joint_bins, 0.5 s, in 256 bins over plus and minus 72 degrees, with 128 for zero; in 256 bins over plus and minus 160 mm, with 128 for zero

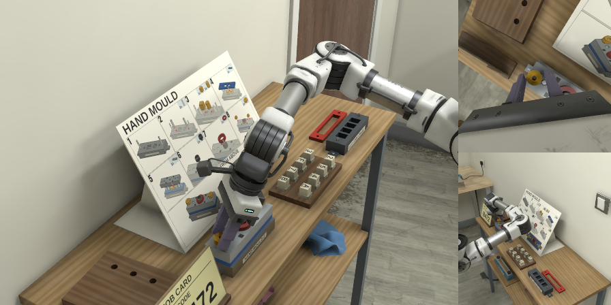R joints 2 104 -86 107 -95 77 57, 581 446 84, 24 29 -92, 77 -64 0, 38. Torso joints 598. Camera 8 1189 894, 50 -67 -55, -81 -59 -1

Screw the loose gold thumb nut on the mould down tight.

114 127 126 99 154 150 110 88 128
